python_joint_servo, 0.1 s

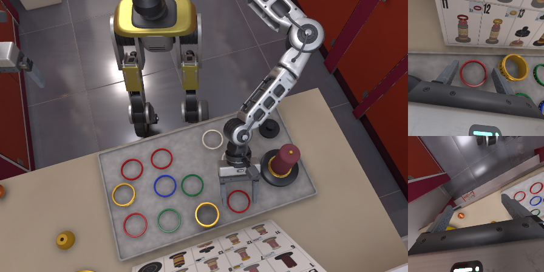R joints -14 131 21 116 -53 76 -146, 360 -299 1091, 0 0 -100, 0 100 0, 110. L joints 77 45 -102 87 34 -46 -104, 618 255 857, 70 5 -71, 6 -100 0, 75. Torso joints 416. Base. Camera 794 137 1738, -39 2 -92, 4 100 1
right.servo_j([-0.245, 2.287, 0.362, 2.020, -0.919, 1.320, -2.554])
right.gripper.move(0.110)
left.servo_j([1.342, 0.784, -1.782, 1.516, 0.595, -0.800, -1.824])
left.gripper.move(0.075)
torso.move(0.416)
base.move(0.000, 0.000, 0.000)

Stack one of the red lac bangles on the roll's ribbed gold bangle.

left.servo_j([1.338, 0.783, -1.782, 1.513, 0.590, -0.797, -1.821])
